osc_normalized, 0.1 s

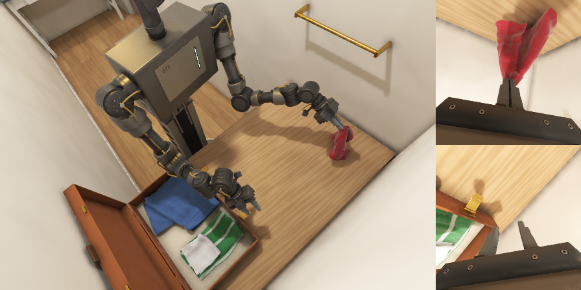R 599 -184 960, 57 8 -81, 51 75 43, 41. L 675 337 1006, 83 5 -56, -8 100 -3, 2. Base. Camera 749 -359 1927, -41 28 -87, 74 66 -14

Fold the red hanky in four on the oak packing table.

[-0.006, -0.004, -0.004, -0.010, -0.002, 0.035, 0.26, 0.003, -0.073, 0.059, 0.014, -0.044, -0.076, 0.97, 0.000, 0.000, 0.000]
